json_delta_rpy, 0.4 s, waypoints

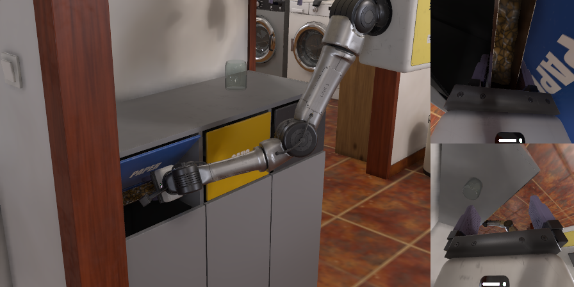R 515 65 1200, -2 11 -99, -53 -84 -8, 94. L 310 746 729, 89 16 -42, 42 8 91, 48. Base. Camera -1074 1475 1444, 77 -53 -35, -57 -82 -1

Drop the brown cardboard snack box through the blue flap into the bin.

{"right": {"position": {"x": 0.2, "y": 0.3, "z": 0.1}}, "left": {"position": {"x": 0.2, "y": 0.3, "z": 1.5}, "rotation": {"roll": 0.4, "pitch": -0.1, "yaw": 0.0}, "grip": 1.00}, "base": {"forward": 0.0, "left": 0.1, "turn_left": 0.0}}
